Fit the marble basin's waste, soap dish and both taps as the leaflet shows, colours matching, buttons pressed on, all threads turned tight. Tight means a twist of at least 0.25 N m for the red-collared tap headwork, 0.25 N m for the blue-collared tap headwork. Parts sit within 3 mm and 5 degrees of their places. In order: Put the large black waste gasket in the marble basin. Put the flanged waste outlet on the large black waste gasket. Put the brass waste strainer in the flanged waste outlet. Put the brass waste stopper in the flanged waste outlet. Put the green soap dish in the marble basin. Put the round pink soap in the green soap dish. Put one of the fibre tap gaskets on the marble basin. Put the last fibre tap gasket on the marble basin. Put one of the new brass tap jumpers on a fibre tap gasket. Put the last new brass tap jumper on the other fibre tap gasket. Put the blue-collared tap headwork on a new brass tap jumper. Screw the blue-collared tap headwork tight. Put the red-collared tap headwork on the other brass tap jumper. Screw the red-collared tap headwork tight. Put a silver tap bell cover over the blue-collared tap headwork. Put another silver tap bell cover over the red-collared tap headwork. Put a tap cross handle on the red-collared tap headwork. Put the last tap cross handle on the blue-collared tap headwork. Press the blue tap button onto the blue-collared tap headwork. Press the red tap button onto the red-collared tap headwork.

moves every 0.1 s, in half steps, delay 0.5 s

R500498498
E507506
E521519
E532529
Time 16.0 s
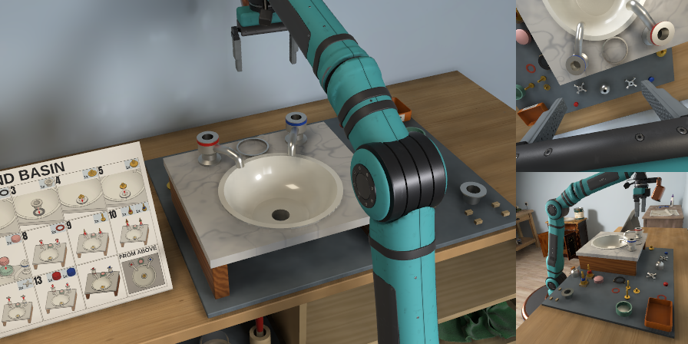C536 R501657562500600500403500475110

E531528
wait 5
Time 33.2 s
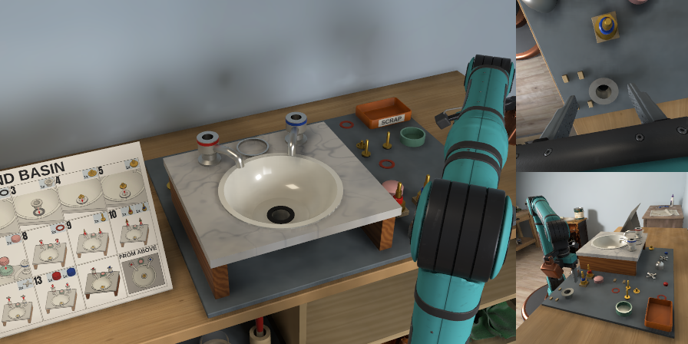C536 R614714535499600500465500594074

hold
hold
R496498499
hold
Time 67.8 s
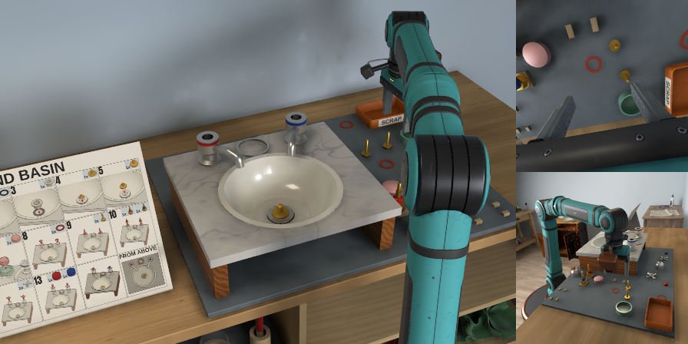C536 R581706581500600500465500594082

R510550512
hold
R499508497
hold
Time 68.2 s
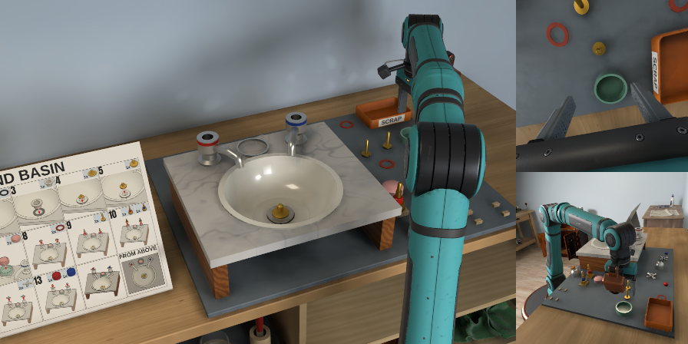C536 R593715597500600500465500594082

hold
hold
hold
R497496497
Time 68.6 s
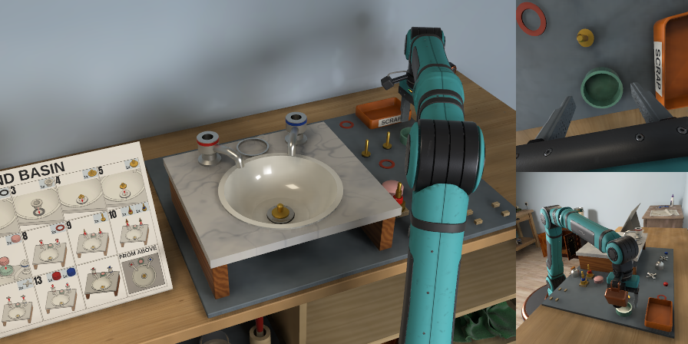C536 R596724600500600500465500594082

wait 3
R499498497
R499516497
R499532497499498502500
R498534499
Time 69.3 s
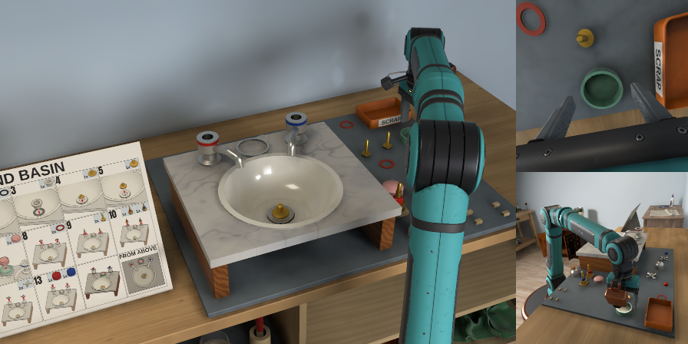C536 R595724600500600500465500594082

R498522499
hold
hold
hold
R499496497500500500477
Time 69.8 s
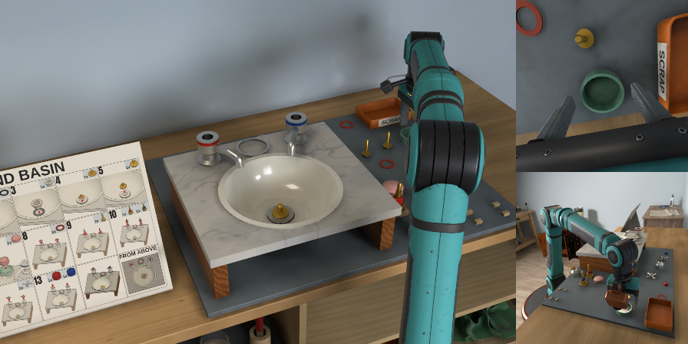C536 R595727600500600500464500593082

hold
hold
hold
hold
R499496497501500498495
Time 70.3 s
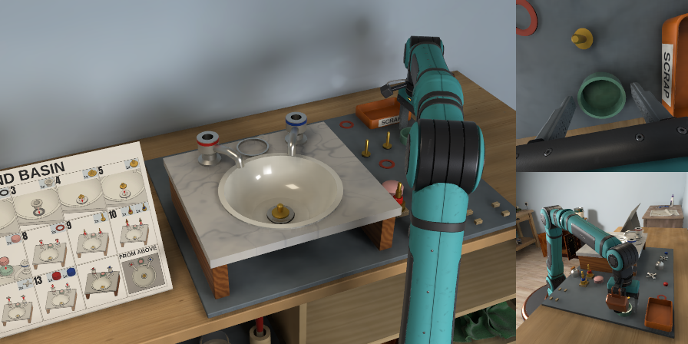C536 R595729600499600500464500593082

hold
hold
hold
R497474497
R491448495
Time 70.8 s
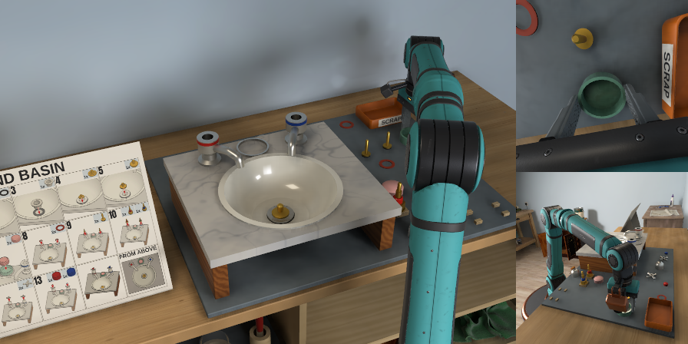C536 R595729600499600500464500593063

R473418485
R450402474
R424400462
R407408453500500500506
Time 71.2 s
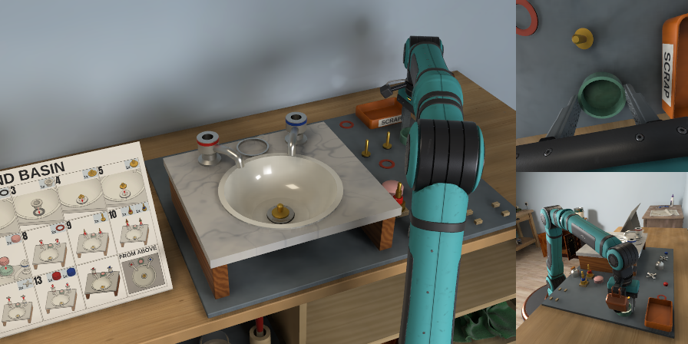C536 R595729600500600500464500593063

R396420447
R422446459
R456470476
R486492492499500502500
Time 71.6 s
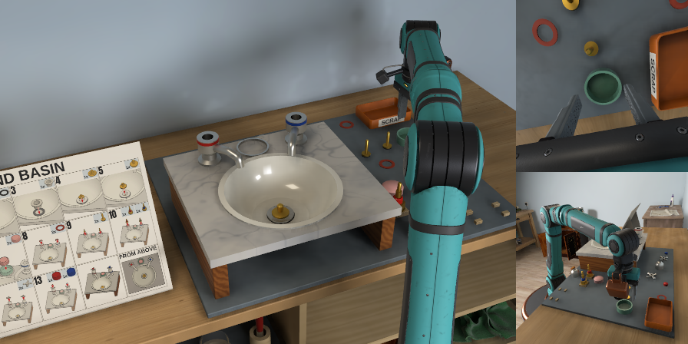C536 R590716598500600500464500593059

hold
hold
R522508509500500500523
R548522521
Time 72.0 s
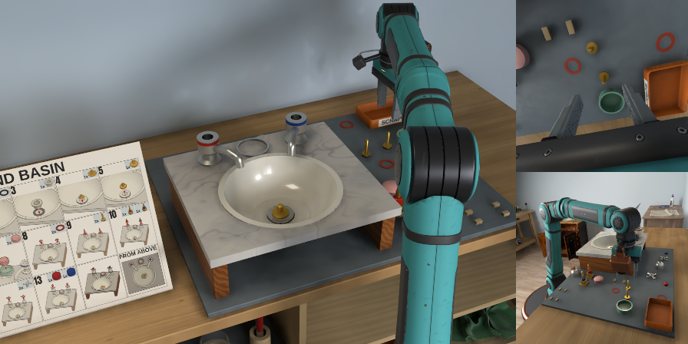C536 R575704590501600500464500593059

R572540534
R582552538
R577564534
R562570528
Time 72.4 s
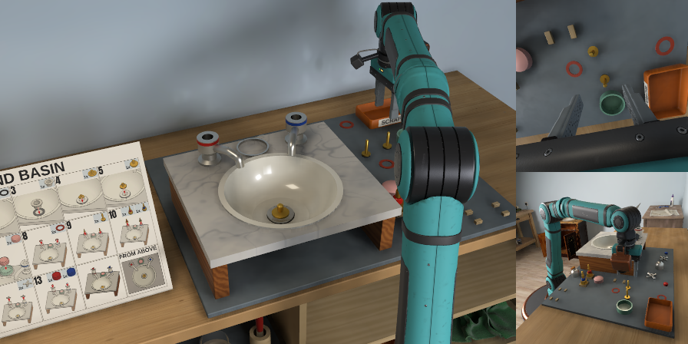C536 R574704590500600500464500593060

R538568517
R516556508
R504534500
R499516497
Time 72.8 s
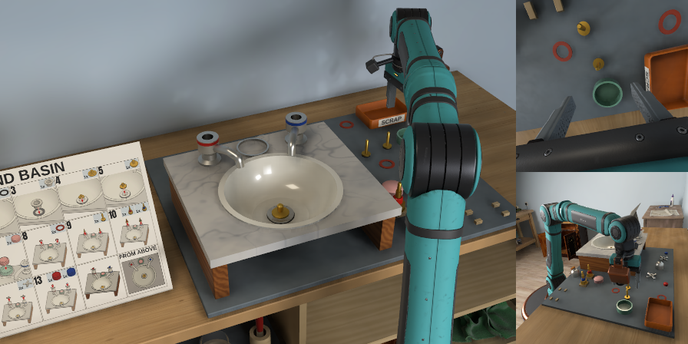C536 R586711596500600500464500593082

hold
hold
R501516498502502501500
R501534498
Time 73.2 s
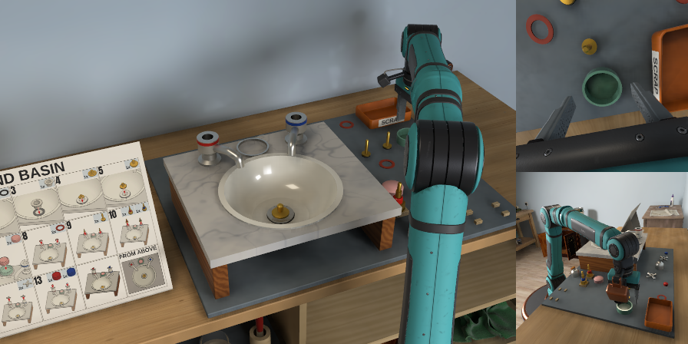C536 R593722599500600500464500593082

R501536498
R498524499
R498506499
hold
hold
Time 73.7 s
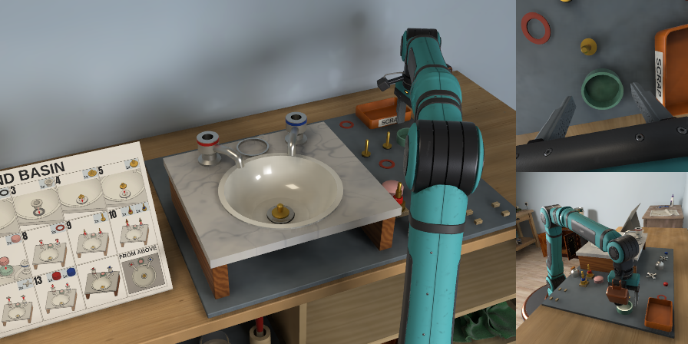C536 R593724599500600500464500593082

R499496497500500500477
hold
hold
hold
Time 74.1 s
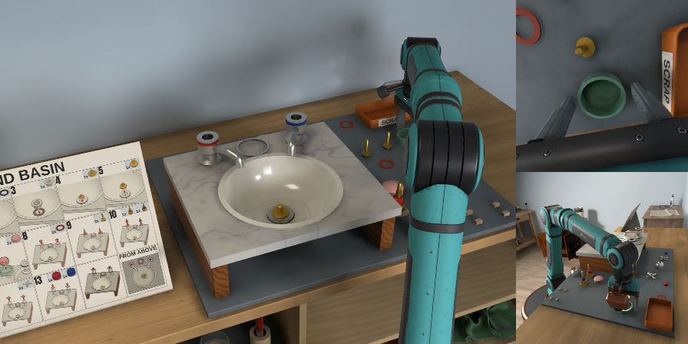C536 R593729599500600500465499594082

hold
R499498497501500498496
hold
hold
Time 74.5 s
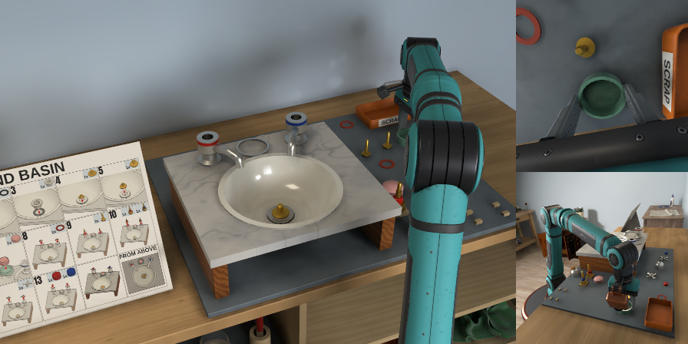C536 R593729599499600500465500594063

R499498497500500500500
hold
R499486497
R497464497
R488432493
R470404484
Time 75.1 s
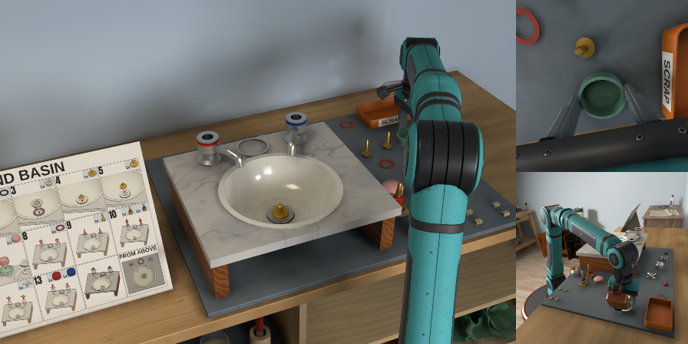C536 R593729599500600501465500594063

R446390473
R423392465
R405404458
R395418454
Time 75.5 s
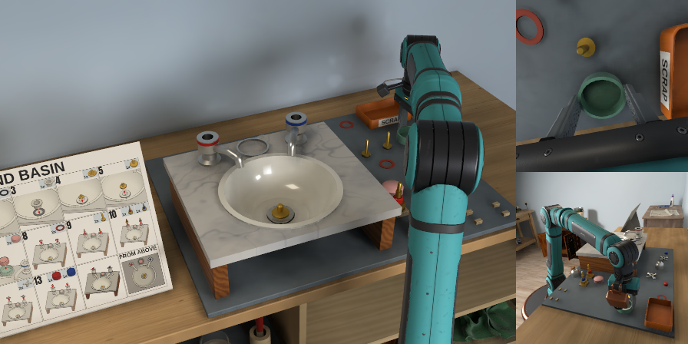C536 R593727599500600500465500594063

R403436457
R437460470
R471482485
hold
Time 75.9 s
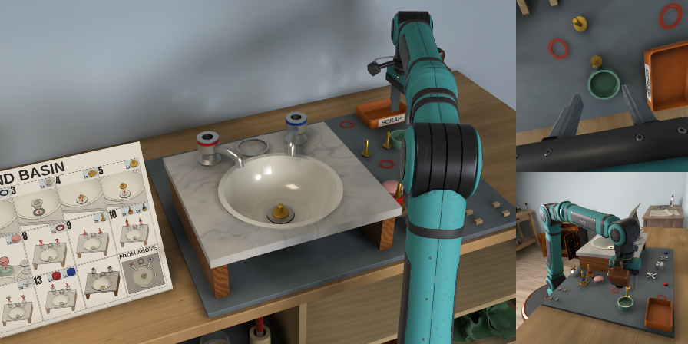C536 R584709595500600501465499594059

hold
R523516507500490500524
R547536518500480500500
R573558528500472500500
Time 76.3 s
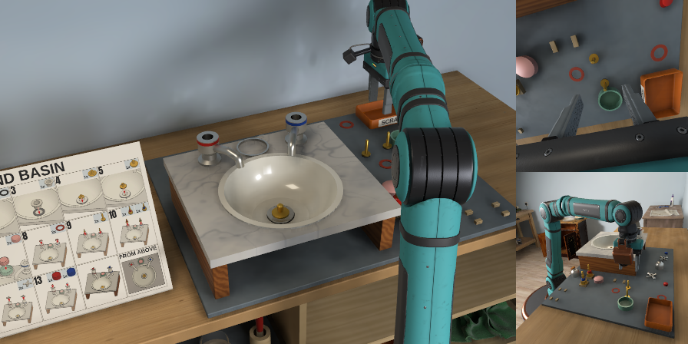C536 R569699589500600501465499594059

R581568535500468500500
R579576534500470500500
R566582529500474500500
R543576517500482500500
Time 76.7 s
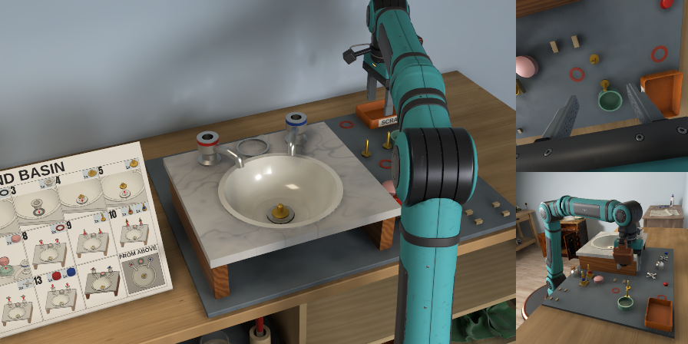C536 R571701590500600501462500593081

R522564507
R504538501
R500516497
hold
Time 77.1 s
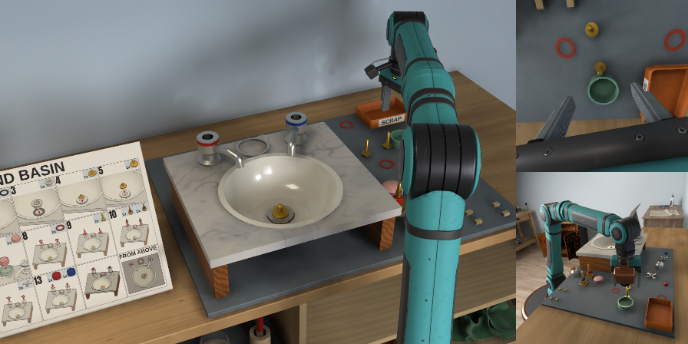C536 R584713596500600500446500584083

hold
hold
R498516499
R498532499501500498500
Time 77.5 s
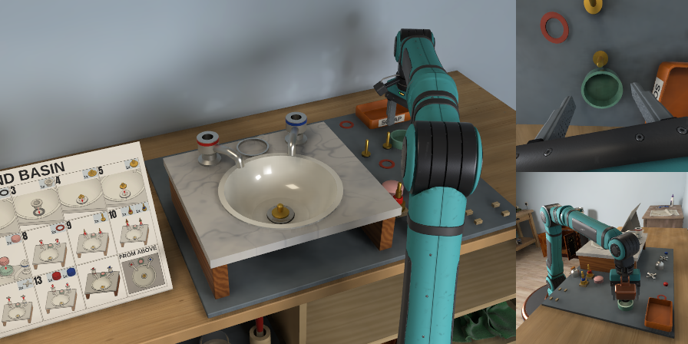C536 R588724597499600500441500581083

R498534499
R498522499
hold
hold
hold
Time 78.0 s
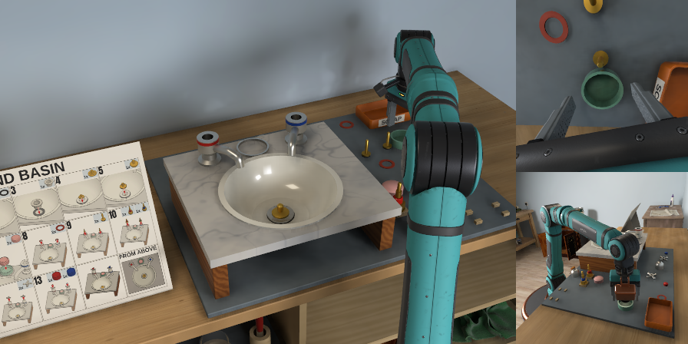C536 R589725597500600500442500581083

R500496497500500500477
hold
hold
hold
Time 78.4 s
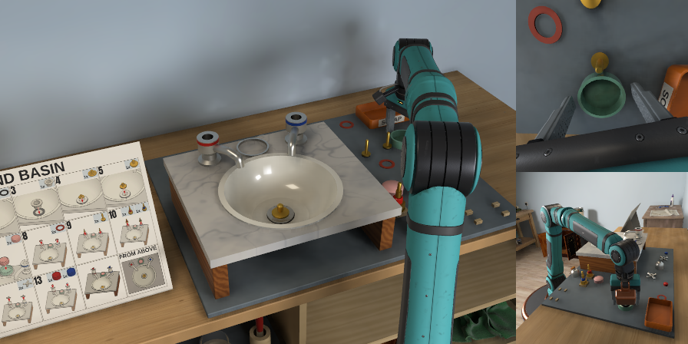C536 R588729598500600500442500581083

hold
R498496499500500500493
R498496499500500500504
hold
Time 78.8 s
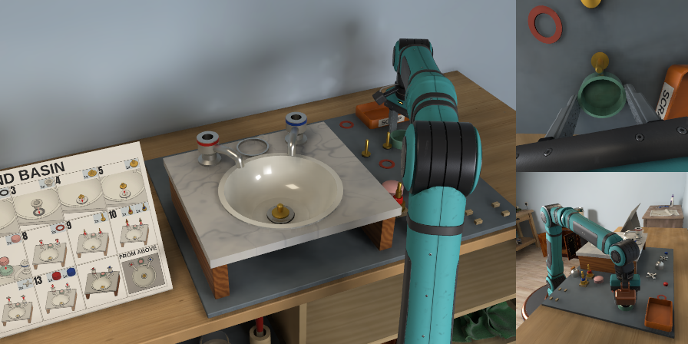C536 R589729598500600500442500581064

hold
hold
hold
R501482498500500500506
R504466498
R507452500
R509452501
R509466501
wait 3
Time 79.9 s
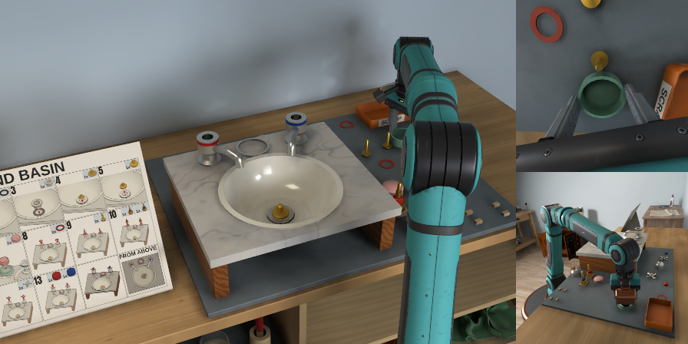C536 R589727598500600500442500581064

R495474496
R489452495
R468428487500502500500
R443418476500504500500
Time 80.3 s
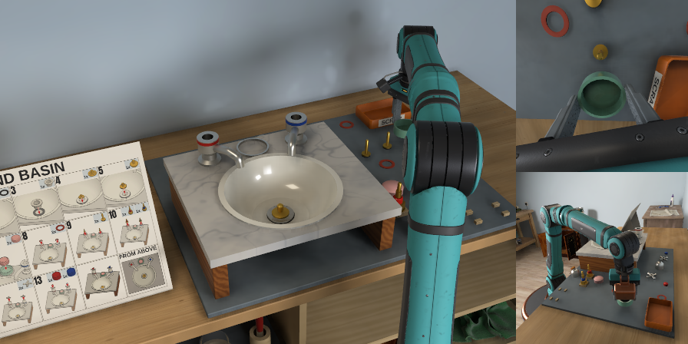C536 R590721598500600500442500581064

R416418467500506500500
R401422460
R391434457500504500500
R389438454500504500500
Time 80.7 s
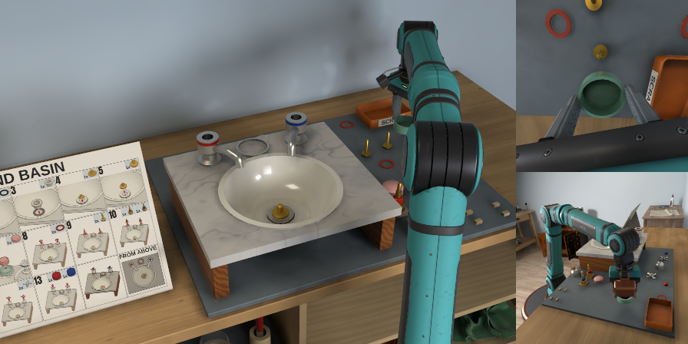C536 R590717598500600500442500581064

R387442453500504500500
R388442452500506500500
R388444453500506500500
R387444451499506502500
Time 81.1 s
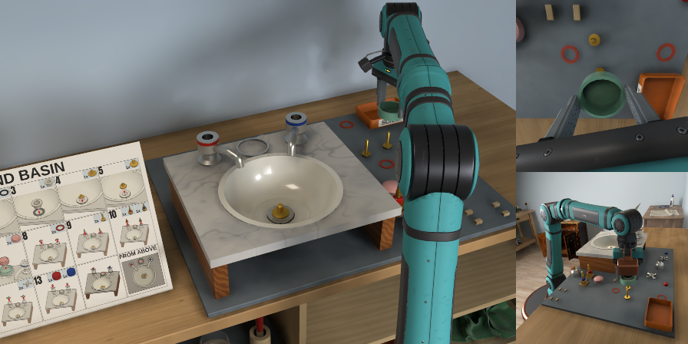C536 R576704593500600500444500583064

R388444449499506502500
R390446446499508502500
R390448445500508500500
R389450444502508501500
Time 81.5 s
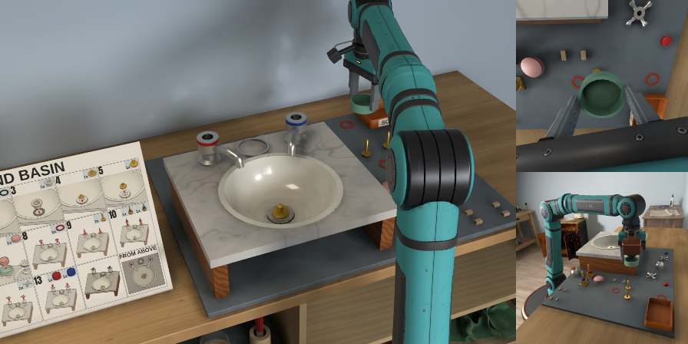C536 R557694585501600500446500584064

R387458440502508501500
R385470439499510502500
R387484437499512502500
R387498435499512502500
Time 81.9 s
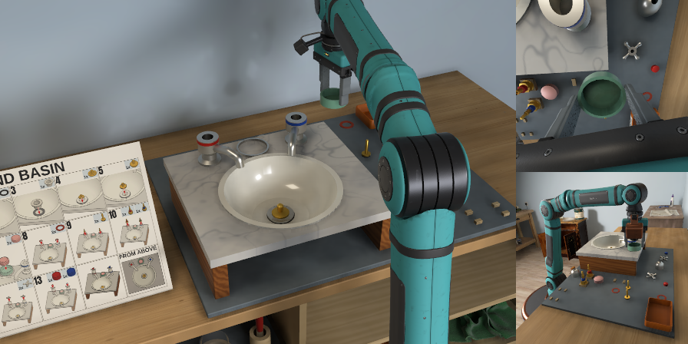C536 R538685577501600500450501587064

R390518434499512502500
R396536435499512502500
R409560444500512500500
R428578454500510500500
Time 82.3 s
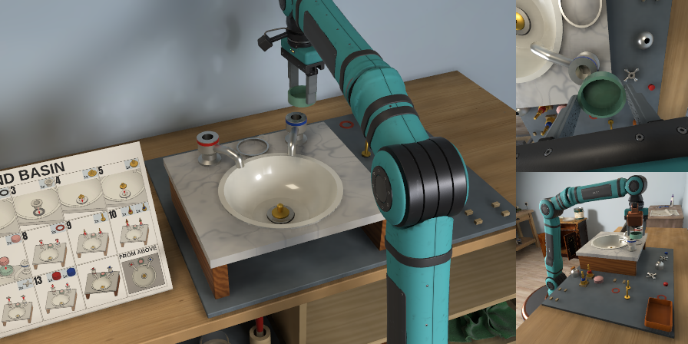C536 R516679566501600500456500590064

R456582471
R480572486
R496544494
R501520496
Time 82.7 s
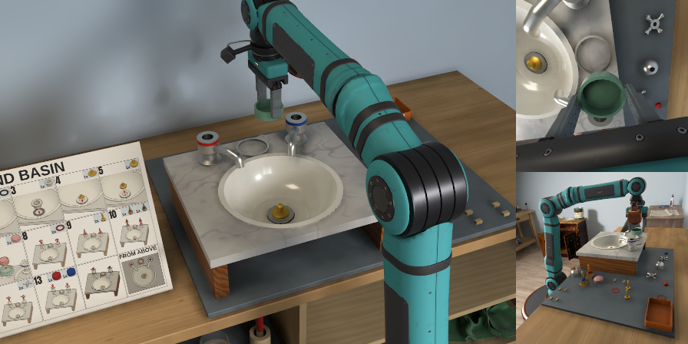C536 R500683556501600500461500592064

hold
R503498499
hold
hold
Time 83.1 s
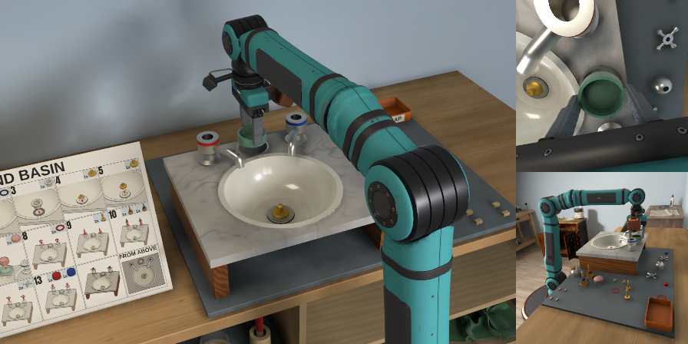C536 R492697552501600500465501594064

hold
R503498499
R504498500
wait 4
R501500498
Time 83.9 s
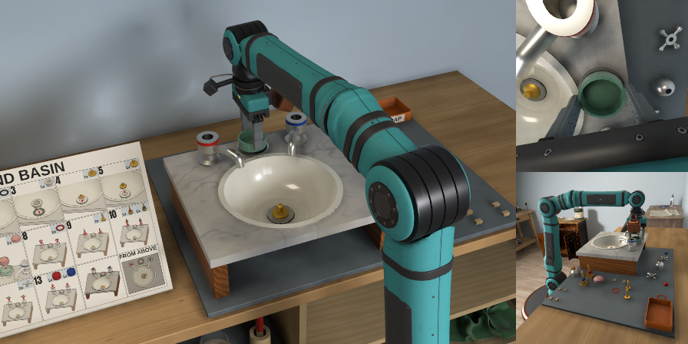C536 R492698552501600500465500594064

R501502498
R501504498
R501506498
hold
R503504499
R503502499
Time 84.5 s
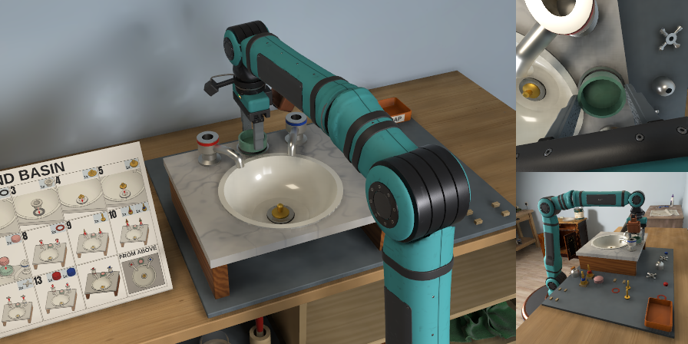C536 R492698552501600500465500594064

R503502499
R501502498
R501502498
hold
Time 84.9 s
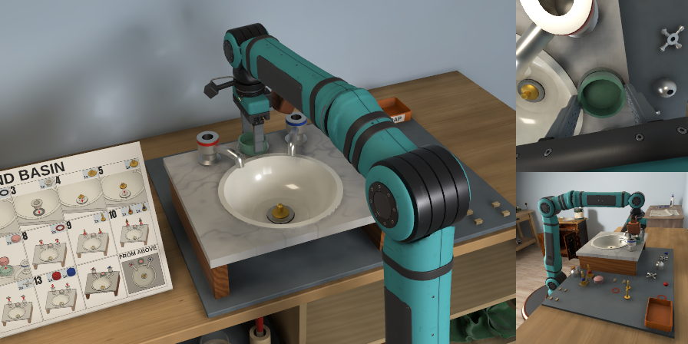C536 R492699552501600500465500594064

hold
hold
R503500497500500500512
hold
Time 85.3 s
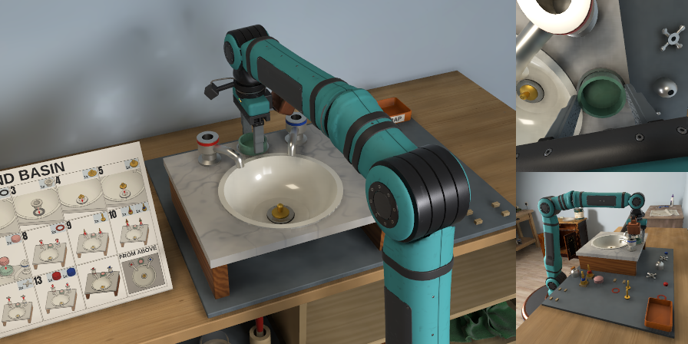C536 R492700552501600500465500594064

hold
R501498498
R503482499
R504458500
R525432501
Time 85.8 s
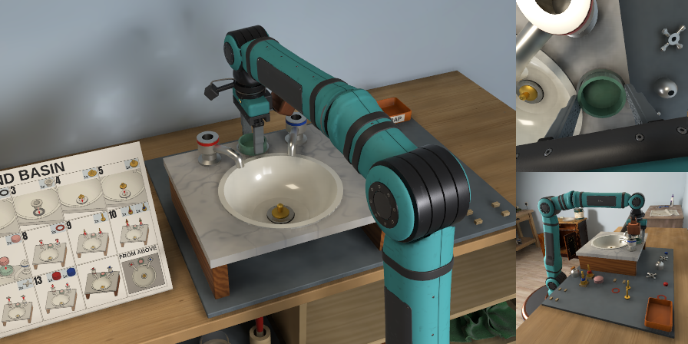C536 R492701552501600500465500594075

R557420502
R593424503500500500490
R620436505
R635454506
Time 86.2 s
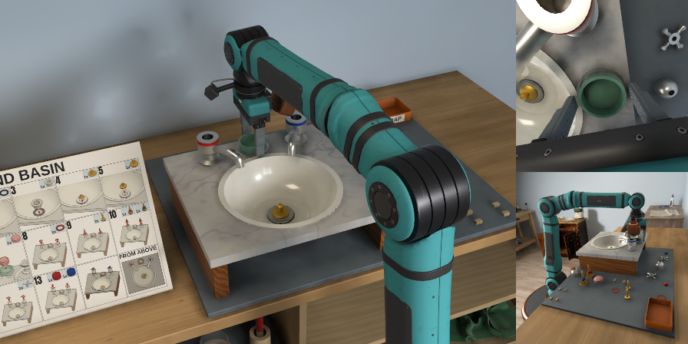C536 R492700552501600500465500594076

R640472504500500500500
R641494500
R641514496
R637534490
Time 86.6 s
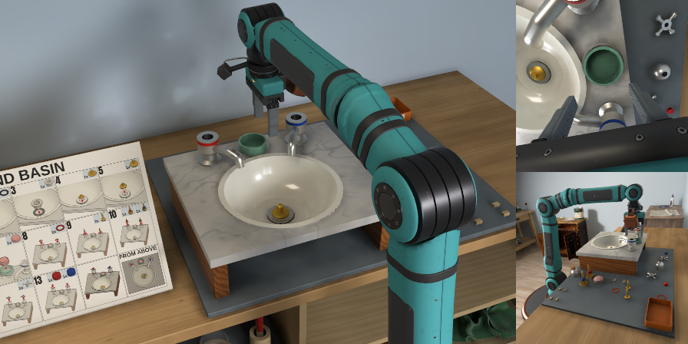C536 R502687552501600500464500593067

R632552484
R626564477
R621574473
R614580471
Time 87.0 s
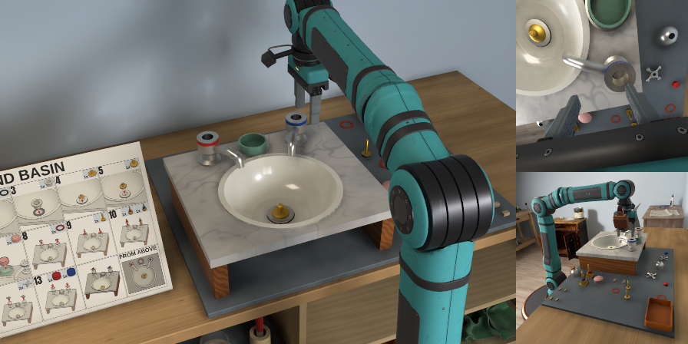C536 R526683553500600500465500593066

R610588469
R599596471
R587604473
R564602479
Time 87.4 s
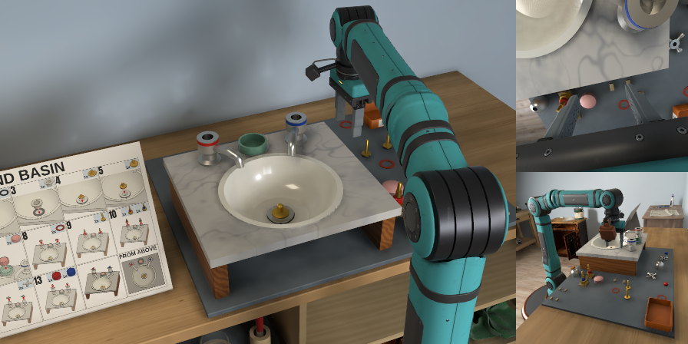C536 R548692551500600500465500594066

R537590486
R515564493
R503536497
hold
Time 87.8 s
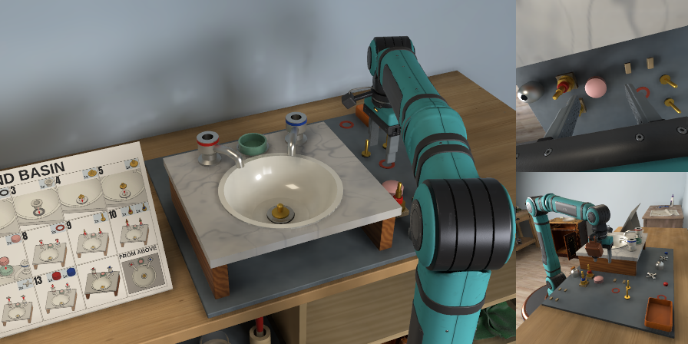C536 R566707546500600500465500594066

hold
hold
hold
hold
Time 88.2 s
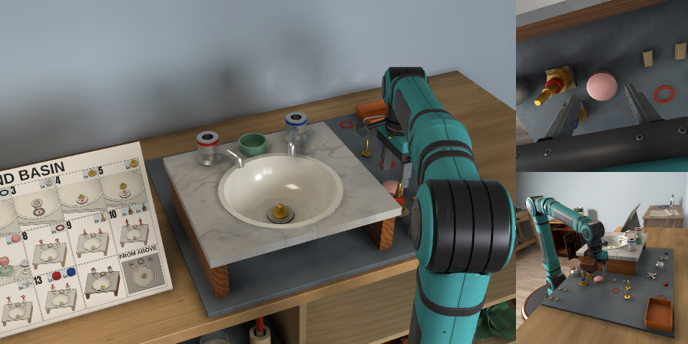C536 R573723544500600500465500594066

hold
R497498497
hold
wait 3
R498512499
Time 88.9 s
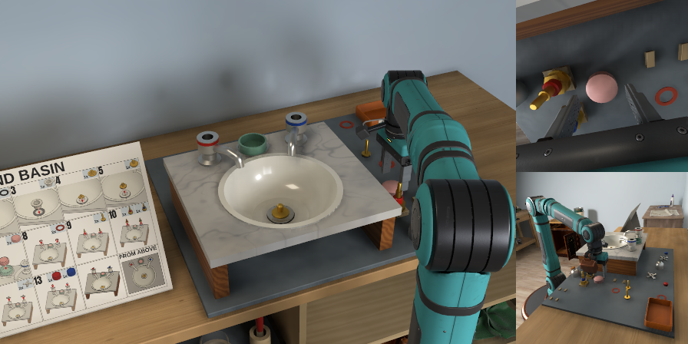C536 R573723544501600500465500594066

R498524499501500503500
R498526499
R501516498
R501506498500500500500
hold
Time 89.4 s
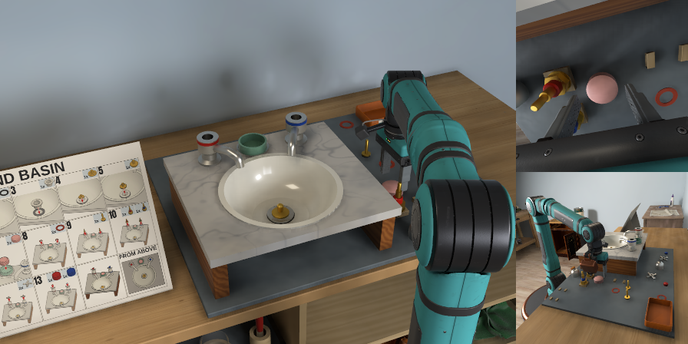C536 R573723544501600500465500594066

hold
R499498497500500500479
hold
hold
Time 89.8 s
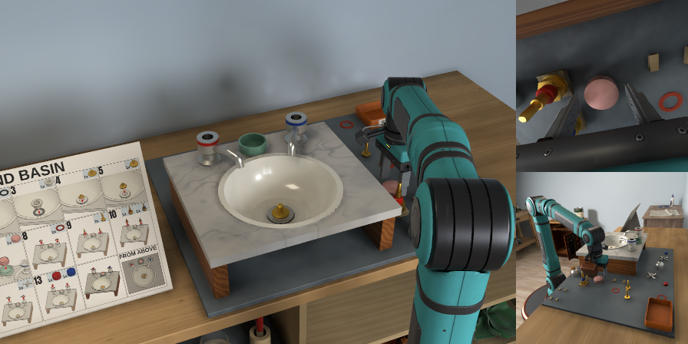C536 R573727544499600500465500594066

hold
hold
R499498497500500500495
hold
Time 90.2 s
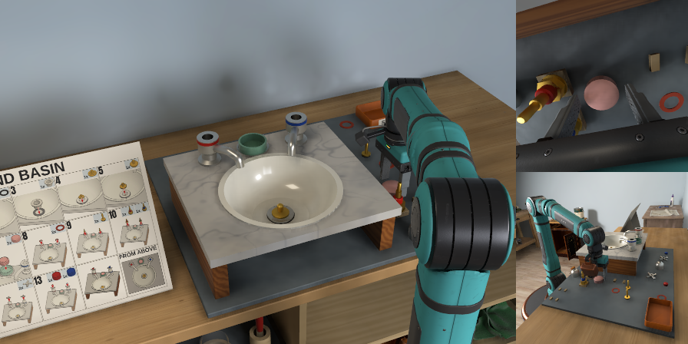C536 R573727544500600500465500594056

hold
R499476497
R496452499
R485418501
R470396501
R452384503
R440382505
R425388506
